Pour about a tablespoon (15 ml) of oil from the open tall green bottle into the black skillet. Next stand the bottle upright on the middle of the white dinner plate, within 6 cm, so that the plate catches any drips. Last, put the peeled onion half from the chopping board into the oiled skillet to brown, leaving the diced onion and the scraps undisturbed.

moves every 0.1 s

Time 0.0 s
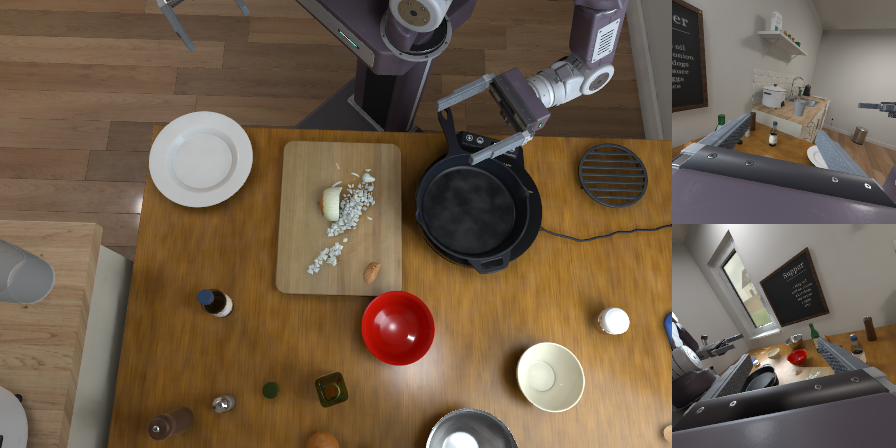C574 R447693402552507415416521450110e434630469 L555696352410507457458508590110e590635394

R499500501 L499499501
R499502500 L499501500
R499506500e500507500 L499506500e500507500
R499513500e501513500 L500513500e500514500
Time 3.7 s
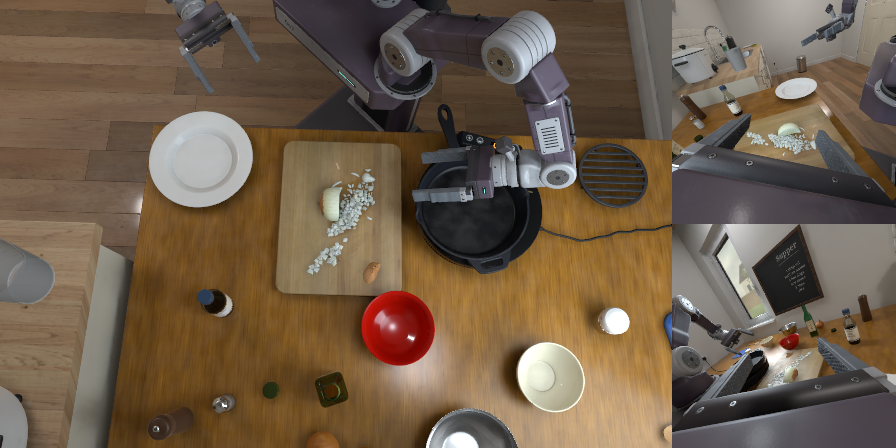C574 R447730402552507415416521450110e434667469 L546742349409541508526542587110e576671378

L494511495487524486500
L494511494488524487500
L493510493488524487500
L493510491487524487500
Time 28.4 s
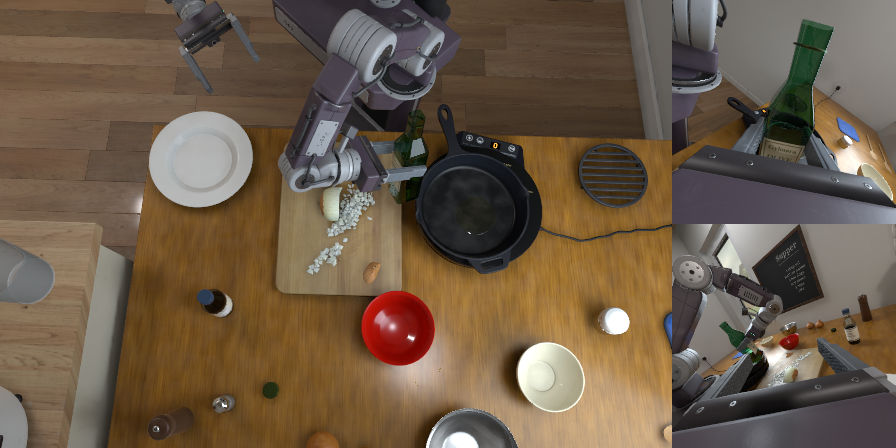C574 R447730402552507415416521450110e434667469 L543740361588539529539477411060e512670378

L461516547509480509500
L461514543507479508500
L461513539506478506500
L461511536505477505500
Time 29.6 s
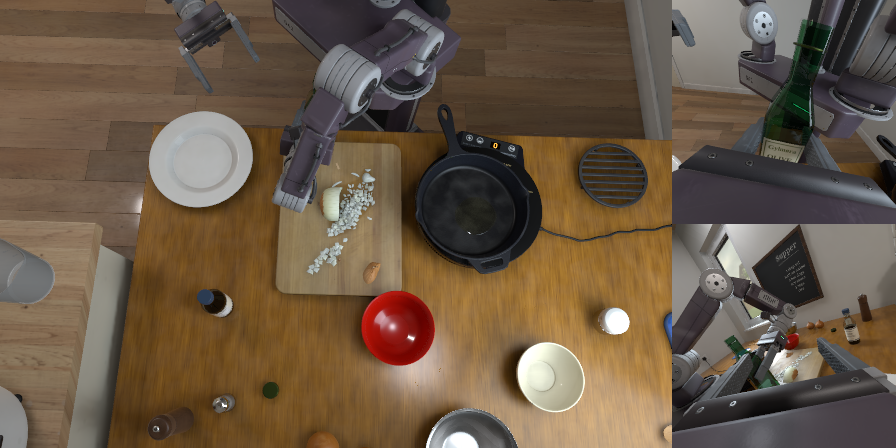C574 R447730402552507415416521450110e434667469 L491753396514538591598505483060e507681369

L453500501504476501500
L452500497504476500500
L452500494504476500500
L451499491504476500500
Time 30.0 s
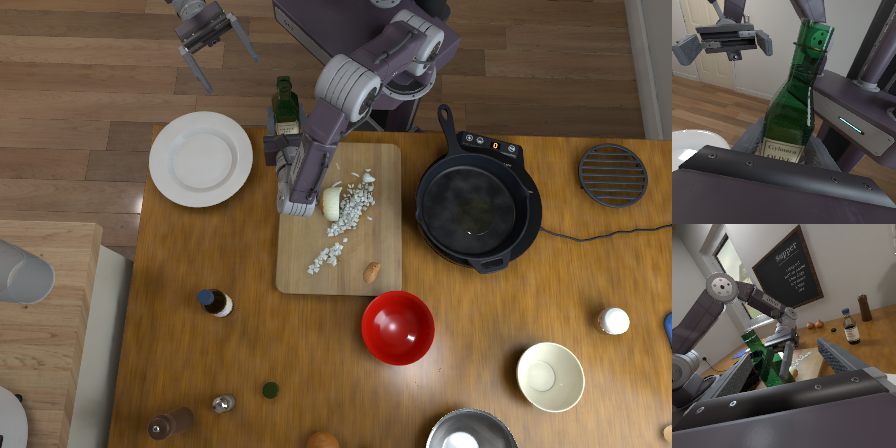C574 R447730402552507415416521450110e434667469 L473753395486533593599506512060e507684367

L451499487505476500500
L451499484505476500500
L450500482505476499500
L449501481504475498500
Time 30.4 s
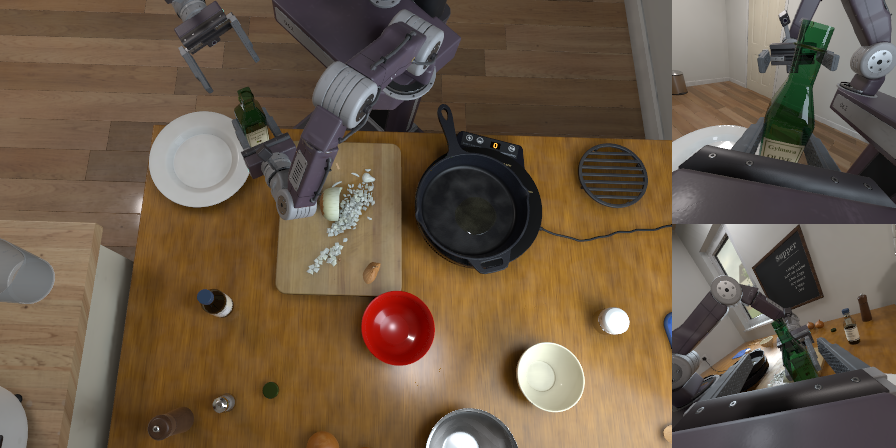C574 R447730402552507415416521450110e434667469 L449754389453526584587503548060e506687365

L448502480503475498500
L448504481503476498500
L447509485502477498500
L448514491500480497500
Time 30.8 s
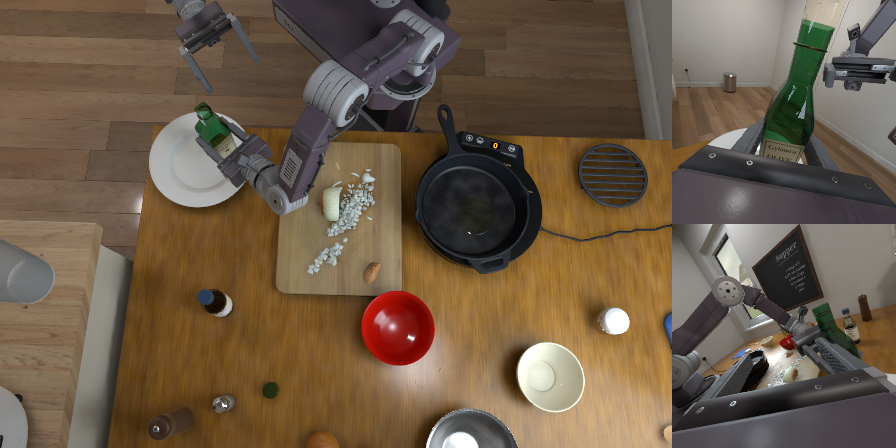C574 R447730402552507415416521450110e435667469 L430756382431525567569498572060e501689368

L457518500497485497500
L468519506496490497500
L481518508497495498500
L491516507498498499500
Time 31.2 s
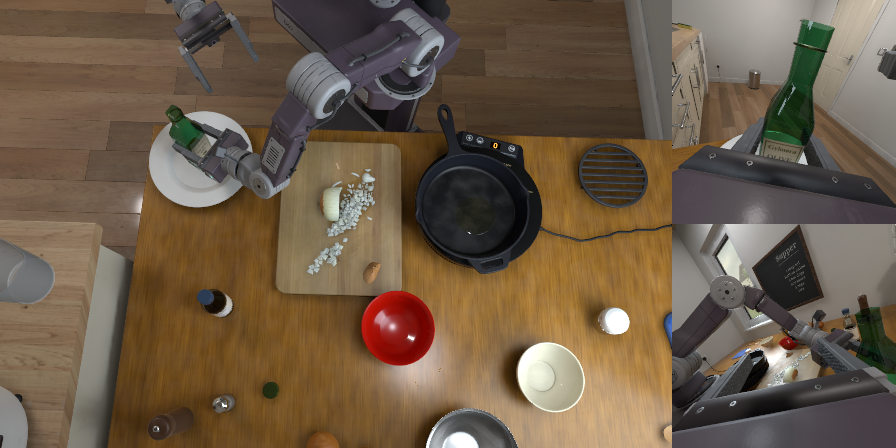C574 R447730402552507415416521450110e435667469 L412765383420531552555499584060e494692373

L497513503
L500509502
L501504501
hold
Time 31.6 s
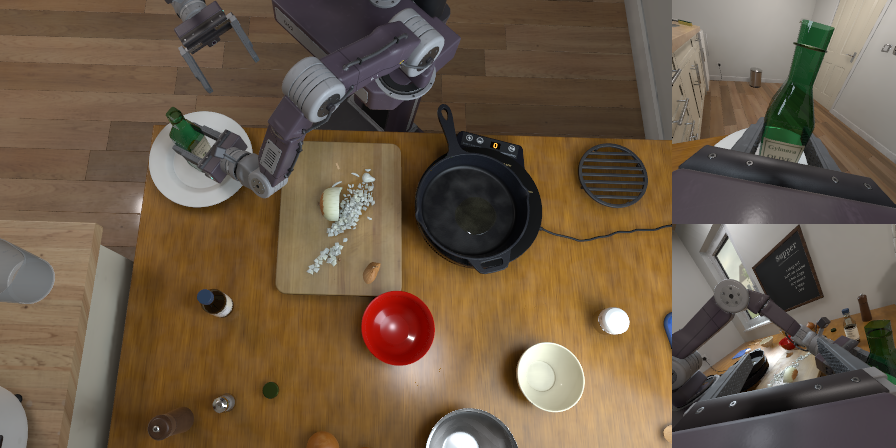C574 R447730402552507415416521450110e435667469 L411769384420531551554500584060e492695373

hold
L501500500500500500540
L501500500500500500540
L501499500500500500540
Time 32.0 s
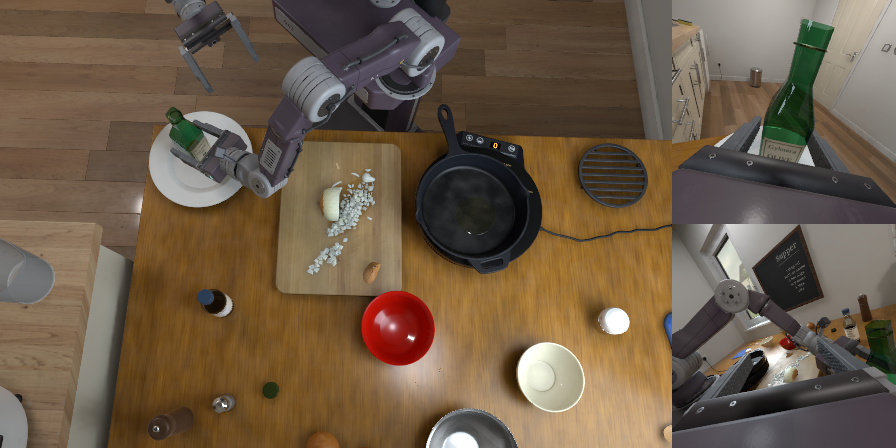C574 R447730402552507415416521450110e434667469 L411769384420532551554500584077e492695373

L501499500500500500518
hold
hold
hold
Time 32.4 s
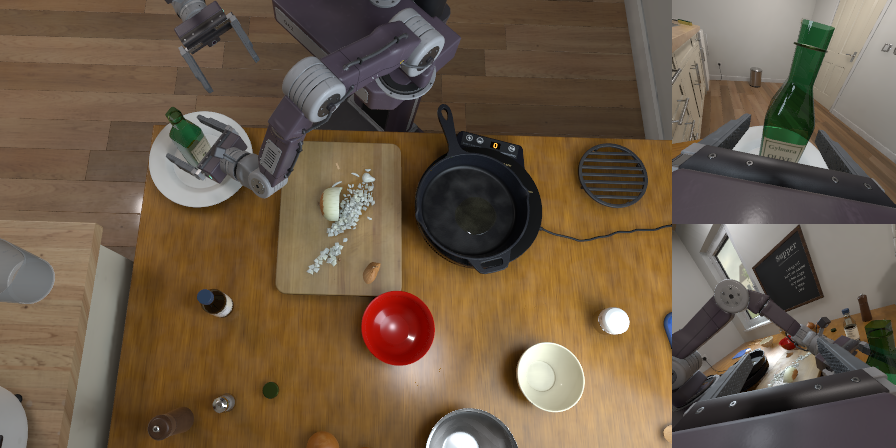C574 R447730402552507415416521450110e434667469 L411769384420532551554500584110e492695373

hold
hold
hold
L502500500
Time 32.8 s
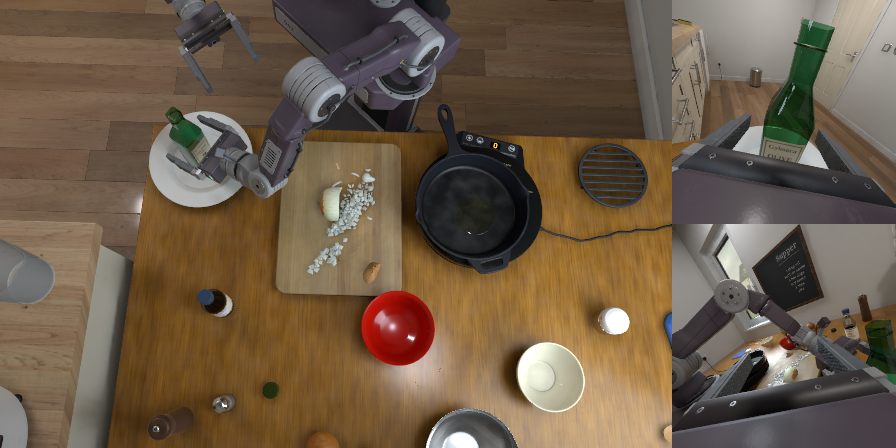C574 R447730402552507415416521450110e434667469 L411770384420532551554500584110e492695373

L502500499
hold
hold
hold
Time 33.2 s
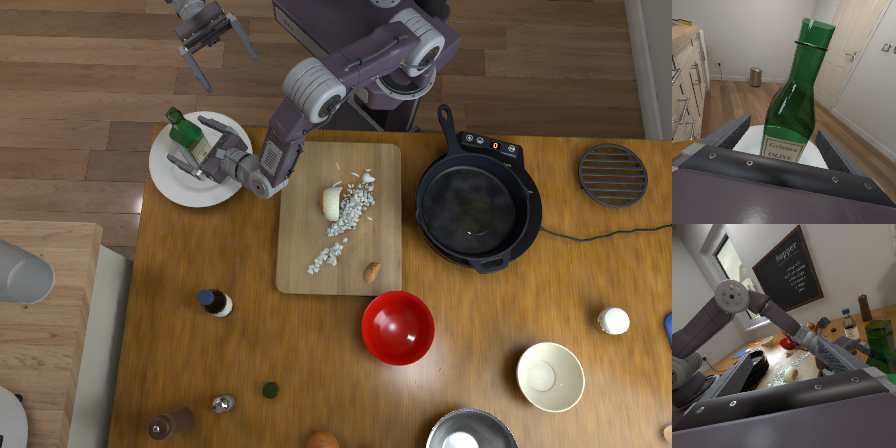C574 R447730402552507415416521450110e434667469 L411770384420532551554500584110e493695372

L505497498
L511495494
L520493488
L529492483500500499500
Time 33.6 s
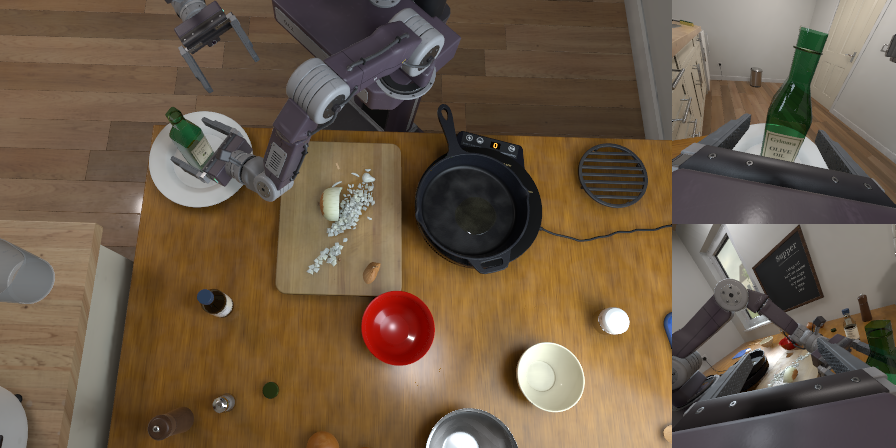C574 R447730402552507415416521450110e434667469 L414769382420532551554500584110e495693371

L540493479500499496500
L548495476499497492500
L554498474498496489500
L557501474497495487500
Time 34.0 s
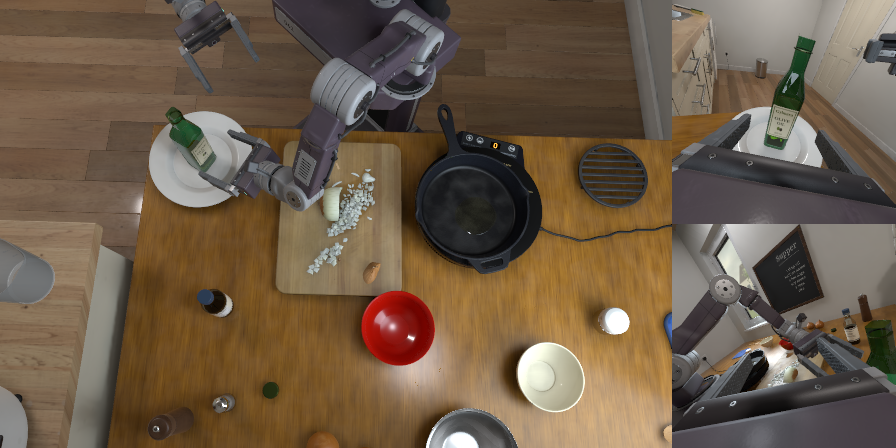C574 R447730402553507415416521450110e434667469 L432766372421538548551497586110e507685366

L559503474496493485500
L559502475495492485500
L560502477495491485500
L561502479495490485500
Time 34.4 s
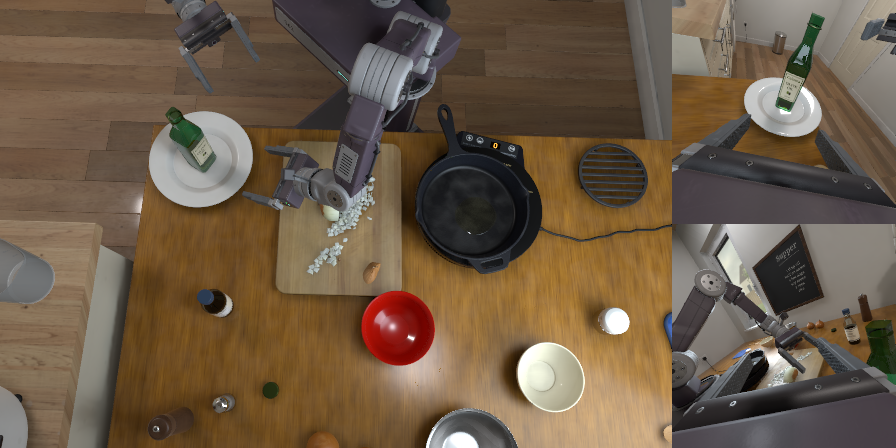C574 R447730402553507415416521450110e434667469 L459767360426558535538493592110e522674367

L562503481494489484500
L563503483494488484500
L562504486494488484500
L559506490494489485500
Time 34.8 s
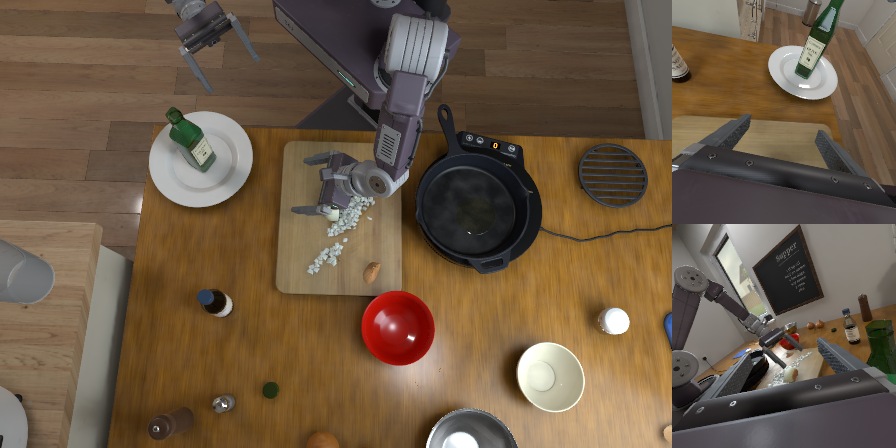C574 R447730402553507415416521450110e434667469 L485769352436575517520495598110e535664374

L550510494495490487500
L538514498496492489500
L522515500497495493500
L508513500499498496500
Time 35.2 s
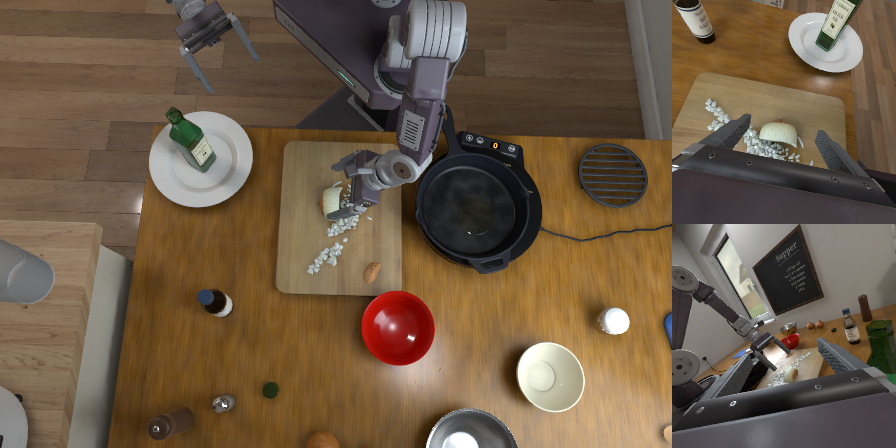C574 R447730402553507415416521450110e434667469 L501773350445583506508499600110e540661378

L501508501
hold
hold
L501499501
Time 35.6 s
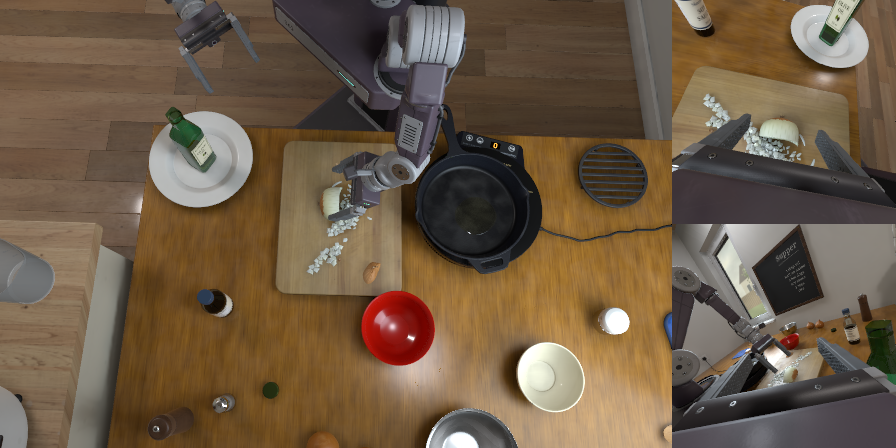C574 R447730402552507415416521450110e434667469 L502776350447585505507498600110e540662377

L501500501500500500495
L499503500
L498508500
L496515501500500500495
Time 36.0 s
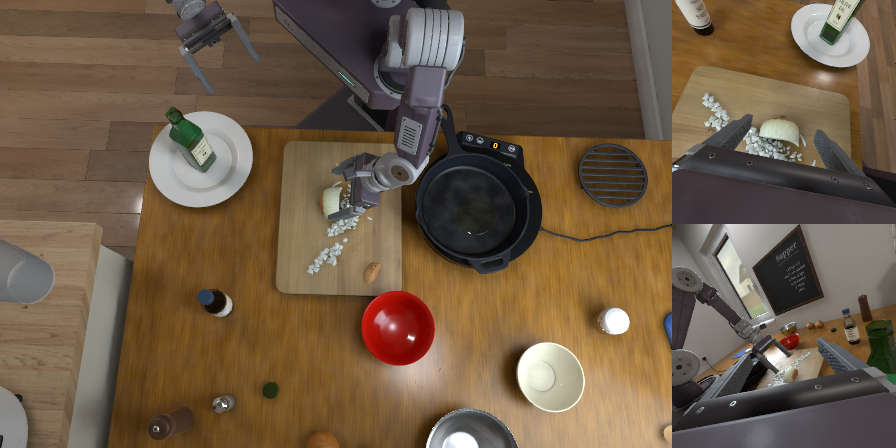C574 R447730402552507415416521450110e434667469 L501778350447585505507498600105e540663375

L494522501
L493525501500500500496
L494523501
L495518501499500500500
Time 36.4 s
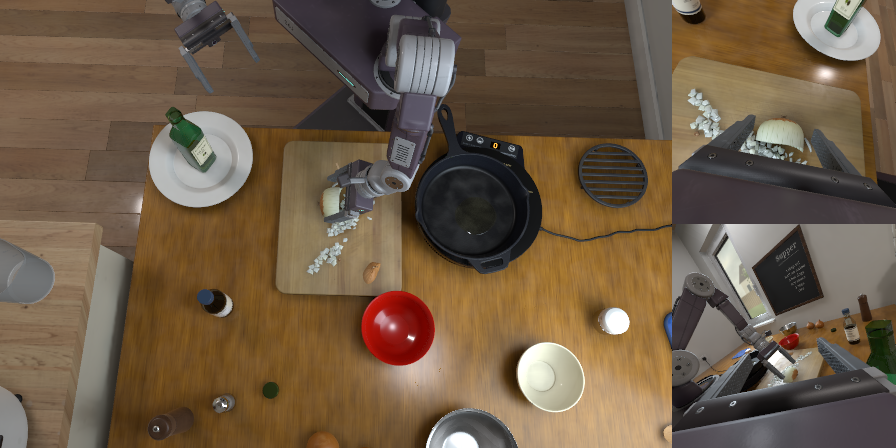C574 R447730402552507415416521450110e434667469 L498788351447585506507498600096e537670367

L496513501
L498508501
L499506501
L499503501
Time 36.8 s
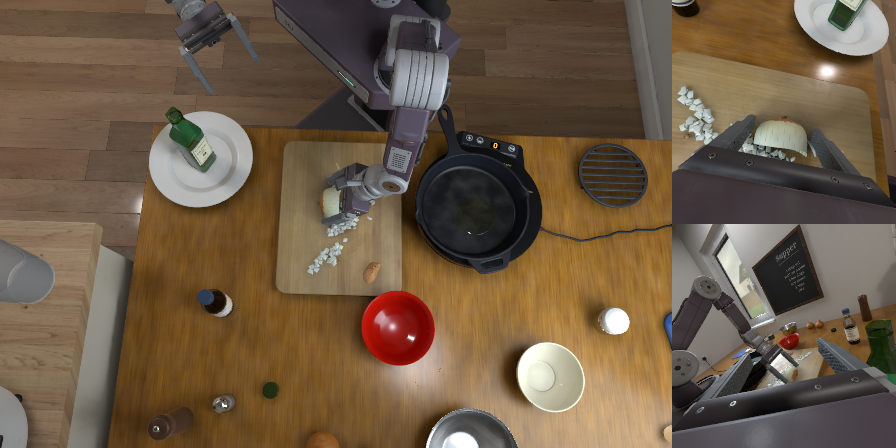C574 R447730402552507415416521450110e434667469 L497793351447585505507499600096e535673364

hold
hold
L501499501500500500495
hold
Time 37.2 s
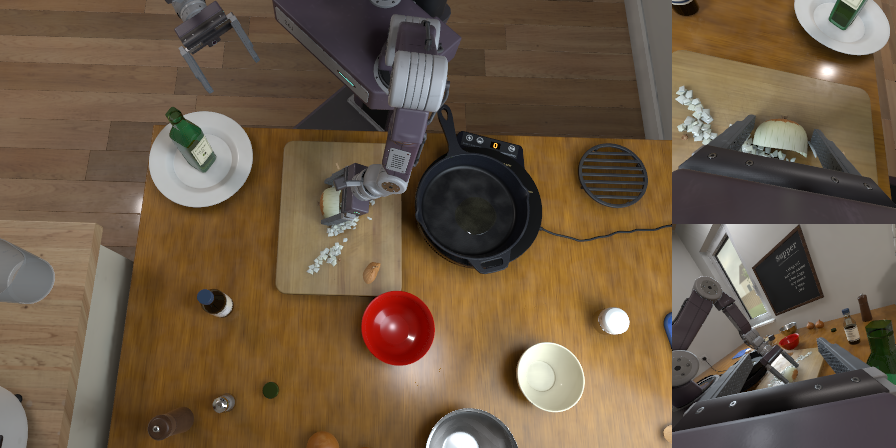C574 R447730402552507415416521450110e434667469 L497793351447585505507499600096e535674364

L500499500
L500499500500500500495
hold
L500500501500500500495
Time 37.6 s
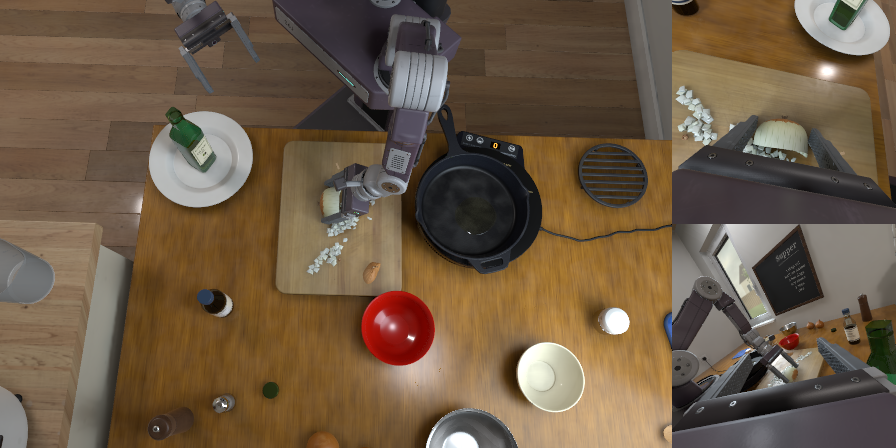C574 R447730402552507415416521450110e434667469 L497793351447585505507499600088e535674364

hold
L500499501500500500495
hold
L500499501500500500495
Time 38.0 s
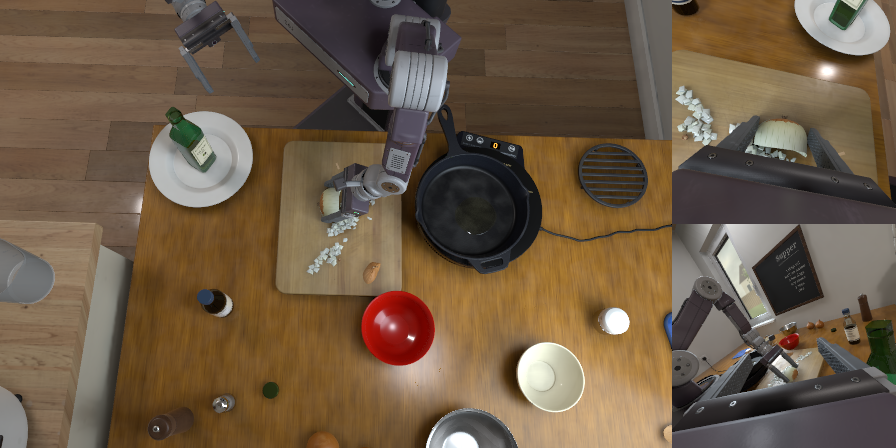C574 R447730402552507415416521450110e434667469 L497793351447585505507498600082e535674364

L501499501500500500505
L501499501500500500505
L500499501500500500505
L500499500
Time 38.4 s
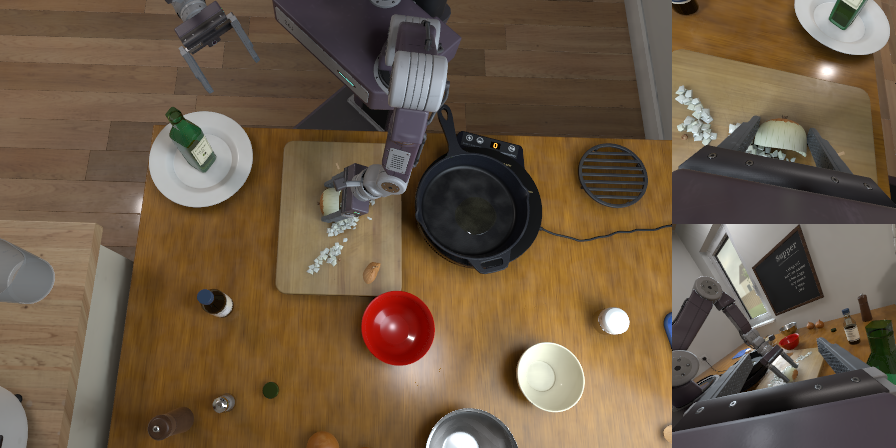C574 R447730402552507415416521450110e434667469 L497793351447585505507498600080e535674364

L500499500499500500505
hold
hold
L500495501
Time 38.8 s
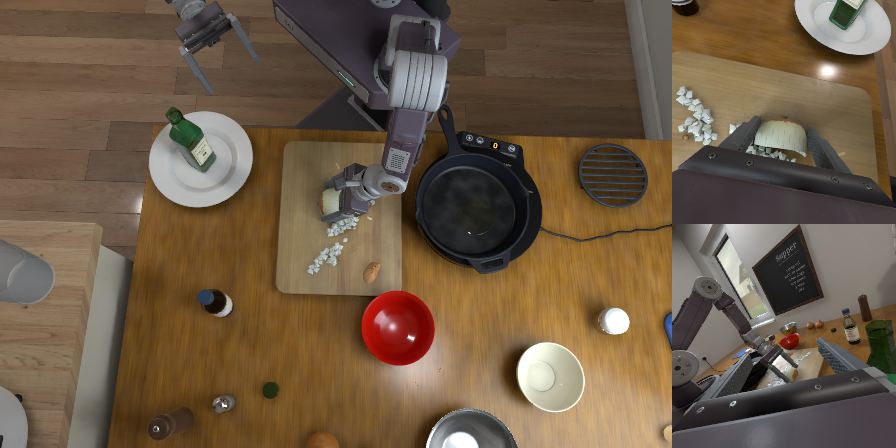C574 R447730402552507415416521450110e434667469 L497793351448585505507499600080e535673364

L498489501
L497481501
L500474499501498501500
L513471495501492501500
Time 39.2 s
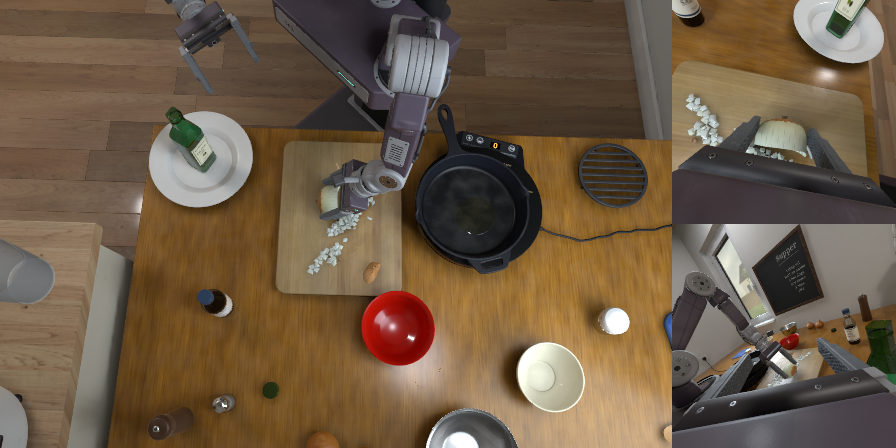C574 R447730402552507415416521450110e434667469 L496786350447585504506499600080e535668369

L529472490501485501500
L542474487501480502500
L550475485500478502500
L555477485499478502500
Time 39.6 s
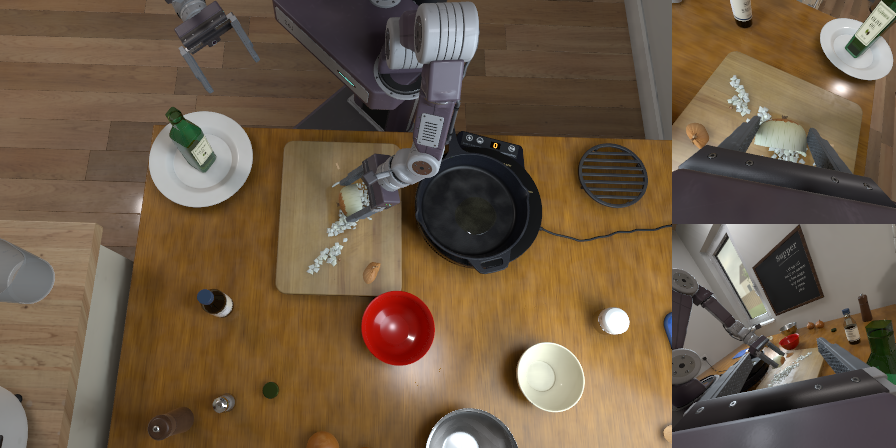C574 R447730402553507415416521450110e434667469 L509776346445584493484498599080e546660379

L557478486498478501500
L558480488497478500500
L560482489497479499500
L562486491497480499500
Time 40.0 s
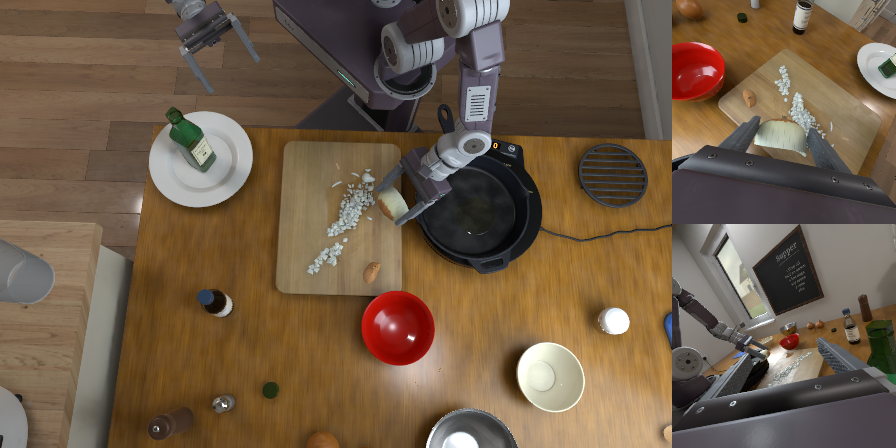C574 R447730402553507415416521450110e434667469 L536766339450582471450501587080e556656390

L564492492498479499500
L564500494500478499500
L564507496501477498500
L561514498502477498500
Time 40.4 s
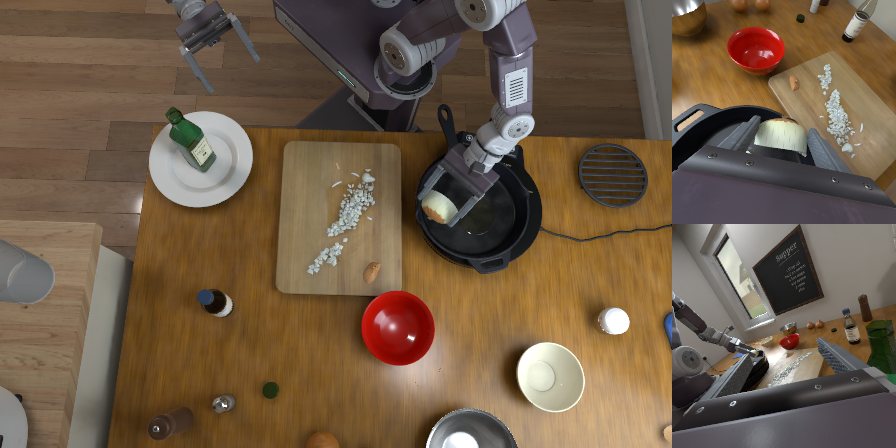C574 R447730402553507415416521450110e434667469 L563765337462582456426502567080e564657393

L557520500503478499500
L547524502503481500500
L537526503503484500500
L525524503503488499500
